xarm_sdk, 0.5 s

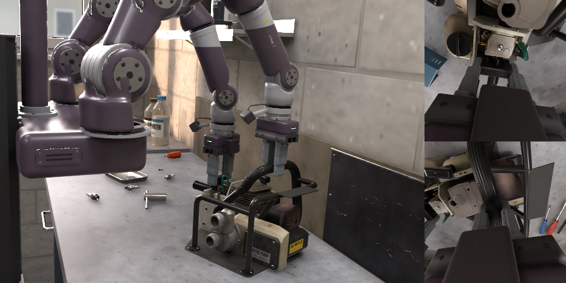R 467 -124 1109, 0 0 -100, 26 -97 0, 24. L 412 46 1042, -1 0 -100, -93 -37 1, 47. Base. Camera -170 -1051 1394, 44 87 -20, 90 -44 5
right.set_servo_cartesian([467.5, -123.9, 1108.7, 180.0, -0.2, 15.0])
right.set_gripper_position(213)
left.set_servo_cartesian([412.1, 45.5, 1041.6, 179.5, 0.1, -68.4])
left.set_gripper_position(424)
base.move(0.0, 0.0, 0.0)

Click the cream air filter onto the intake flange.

right.set_servo_cartesian([468.2, -122.9, 1108.8, 179.9, -0.3, 15.4])
right.set_gripper_position(3)
left.set_servo_cartesian([412.6, 45.3, 1039.8, 179.5, 0.1, -68.3])
left.set_gripper_position(334)
base.move(0.1, 0.0, 0.0)
